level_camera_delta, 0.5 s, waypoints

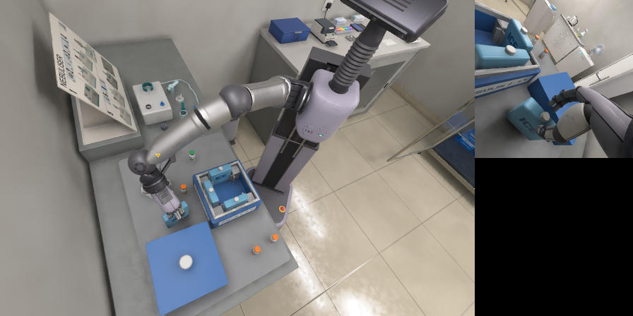R -104 690 234, 0 100 0, 67 0 -74, 38, tips 13 14 104, 20 65 105, 5 65 105, -8 34 55. Base. Camera 806, 12 83 54, 99 -15 0

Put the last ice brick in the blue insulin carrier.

R501527501500500500485t500507500i500492500m500490500r500500500 B500500500
